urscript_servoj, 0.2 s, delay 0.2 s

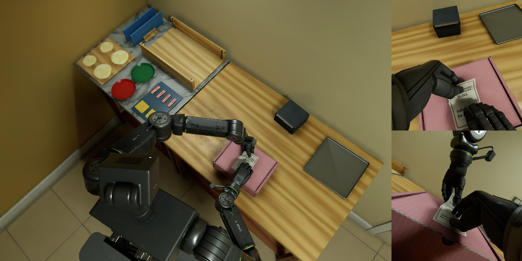R joints -3 38 -47 121 -52 -56 93, 447 -143 93, 65 9 -76, 76 -17 63, 10, tips 13 30 103, 17 52 105, 4 53 105, -10 53 102, -24 55 92. L joints 68 1 -86 67 66 -63 78, 513 -148 114, -43 -39 -81, -89 2 46, 0, tips 13 -33 104, 18 -42 105, 3 -43 105, -10 -38 102, -23 -40 92. Torso joints 810. Base. Camera 11 -268 1382, 34 28 -90, 51 -86 -7
servoj([-0.0475, 0.6678, -0.8185, 2.1096, -0.9106, -0.9852, 1.6156]) # right
rq_move(223) # right
set_thumb([0.013, 0.030, 0.103]) # right
set_index([0.017, 0.052, 0.105]) # right
set_middle([0.004, 0.053, 0.105]) # right
set_ring([-0.010, 0.053, 0.102]) # right
set_little([-0.024, 0.055, 0.092]) # right
servoj([1.1915, 0.0174, -1.5047, 1.1616, 1.1505, -1.0922, 1.3626]) # left
rq_move(255) # left
set_thumb([0.013, -0.033, 0.104]) # left
set_index([0.018, -0.042, 0.105]) # left
set_middle([0.003, -0.043, 0.105]) # left
set_ring([-0.010, -0.038, 0.102]) # left
set_little([-0.023, -0.040, 0.092]) # left
set_torso([0.810])
set_base([0.000, 0.000, 0.0000])

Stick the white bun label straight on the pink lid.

servoj([-0.0537, 0.6628, -0.8212, 2.0940, -0.9262, -0.9776, 1.6298]) # right
rq_move(185) # right
set_thumb([0.011, 0.017, 0.106]) # right
set_middle([0.004, 0.052, 0.106]) # right
set_ring([-0.010, 0.054, 0.102]) # right
set_little([-0.023, 0.055, 0.092]) # right
servoj([1.1917, 0.0159, -1.5040, 1.1574, 1.1522, -1.0919, 1.3595]) # left
rq_move(254) # left
set_thumb([0.014, -0.041, 0.101]) # left
set_index([0.017, -0.036, 0.102]) # left
set_middle([0.003, -0.042, 0.104]) # left
set_little([-0.023, -0.041, 0.092]) # left
